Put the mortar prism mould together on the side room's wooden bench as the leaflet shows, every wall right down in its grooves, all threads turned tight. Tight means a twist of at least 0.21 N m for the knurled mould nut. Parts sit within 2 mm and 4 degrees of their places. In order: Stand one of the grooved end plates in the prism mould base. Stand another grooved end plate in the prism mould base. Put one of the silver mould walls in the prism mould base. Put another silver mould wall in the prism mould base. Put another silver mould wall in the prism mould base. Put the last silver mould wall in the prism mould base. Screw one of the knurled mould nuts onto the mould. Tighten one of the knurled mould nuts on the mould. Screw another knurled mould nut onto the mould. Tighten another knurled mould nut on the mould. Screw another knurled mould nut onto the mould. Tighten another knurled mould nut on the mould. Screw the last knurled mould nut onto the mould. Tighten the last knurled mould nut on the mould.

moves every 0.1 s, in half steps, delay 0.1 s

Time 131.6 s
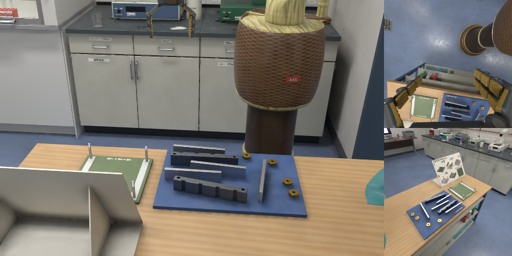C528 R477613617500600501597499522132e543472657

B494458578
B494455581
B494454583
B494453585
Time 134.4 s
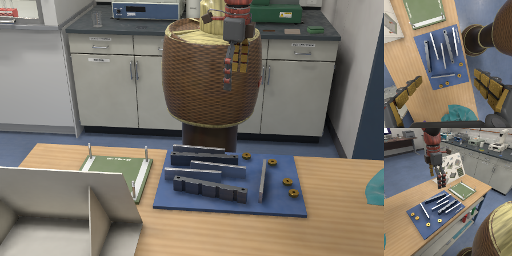C528 R524613521500600501529499596132e524472596

R478548515500492500460
R471568517499492499500
R463586521499492499500
R459592522499492501460
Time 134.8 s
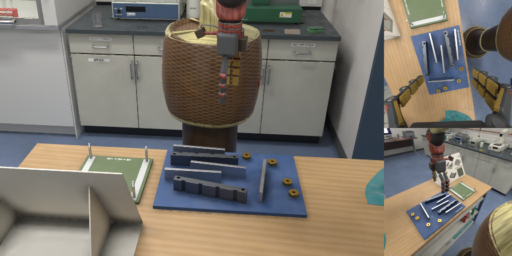C528 R519627523500600501524499597118e521477590

R460596524499490501460
R462594522499492501460
R464590522499492499460
R467584519499492499460
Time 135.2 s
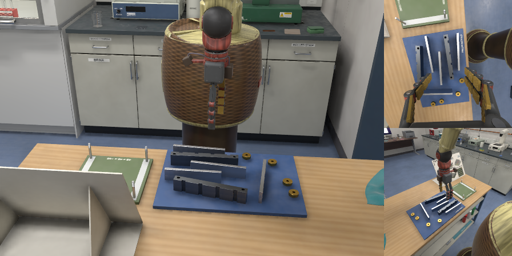C528 R510650528501600501517499599077e516488579

R473574516499492501460
R481564512499492501460
R488550508499490501466
R492538509499492501500
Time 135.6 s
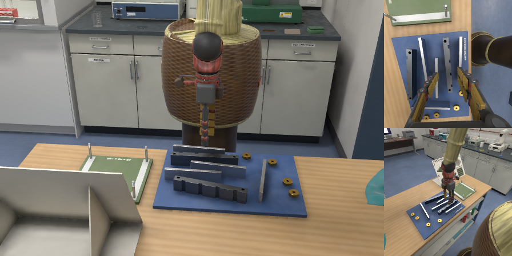C528 R507662530500600501511499599045e512497572

R495524506
R497514503499498499500
hold
hold
